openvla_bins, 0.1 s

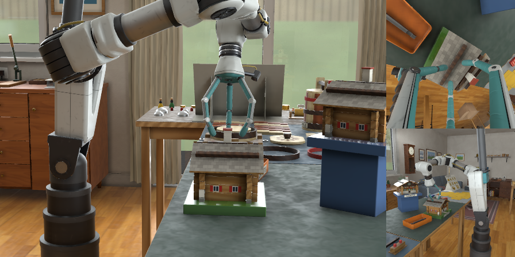R 89 13 1566, -4 98 -22, -8 -22 -97, 52, tips 0 -16 199, 35 20 199, -35 20 200. Base. Camera 425, 1 -99 -16

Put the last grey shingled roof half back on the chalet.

125 115 129 146 128 126 76 128 128 128 128 128 128 128 128 128 128 128 128
